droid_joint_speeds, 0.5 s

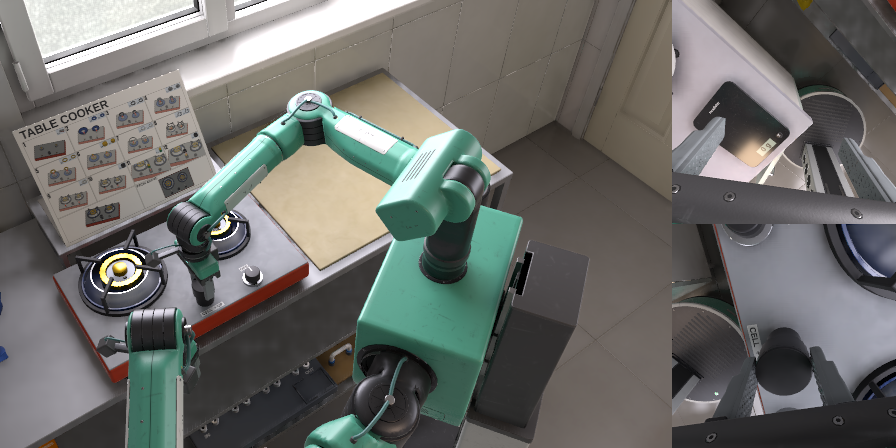R joints 87 23 -96 97 -93 83 -165, 569 -41 121, -1 0 -100, 85 -52 -1, 49. L joints 100 70 -77 130 -72 105 -117, 406 312 322, 0 0 -100, 0 -100 0, 110. Torso joints 617. Base. Camera -18 764 1428, 22 -63 -75, -93 -36 3

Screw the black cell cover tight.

[0.00, -0.01, 0.00, -0.01, 0.00, 0.01, 0.15, 0.65, 0.00, 0.00, 0.00, 0.00, 0.00, 0.00, 0.00, 0.00, 0.000, 0.000, 0.000, 0.000]
